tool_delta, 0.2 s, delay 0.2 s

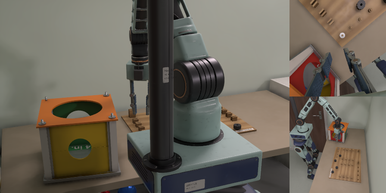R -26 532 1364, 0 100 -1, 99 0 -15, 38. Base. Camera 696, -1 33 94, 100 2 0

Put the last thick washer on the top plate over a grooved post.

R528526573501501519501 B500500500
